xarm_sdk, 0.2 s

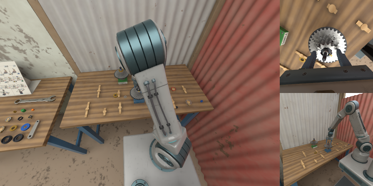R 487 92 148, 8 7 -99, -77 -63 -10, 58. Base. Head -7 52. Camera -2 141 732, 61 -7 -79, -12 -99 0
arm.set_servo_cartesian([486.6, 92.2, 148.1, -174.2, 0.1, -50.6])
arm.set_gripper_position(452)
base.move(0.0, 0.0, 0.0)
head.move(-6.8, 52.3)

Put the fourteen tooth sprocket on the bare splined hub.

arm.set_servo_cartesian([486.9, 93.8, 146.5, -174.1, 0.1, -50.6])
arm.set_gripper_position(361)
